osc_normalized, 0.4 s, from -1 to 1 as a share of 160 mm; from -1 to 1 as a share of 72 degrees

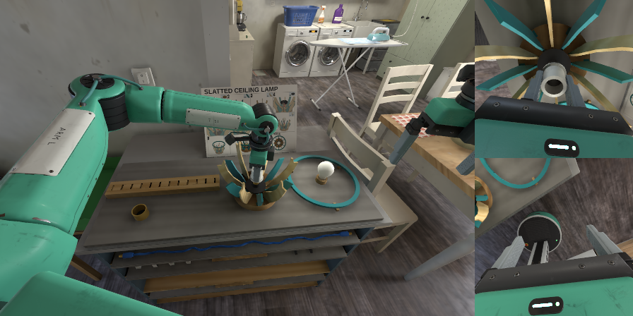R 498 -280 338, 0 0 -100, 0 -100 0, 110. L 594 65 119, 0 0 -100, 100 5 0, 38. Base. Head 14 42. Camera 136 19 604, 72 18 -67, 24 -97 0

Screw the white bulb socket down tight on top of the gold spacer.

[0.000, 0.000, 0.000, 0.000, 0.000, 0.000, -1.00, 0.002, -0.001, 0.000, -0.007, -0.006, -0.681, 0.44, 0.000, 0.000, 0.000, 0.000, 0.000]
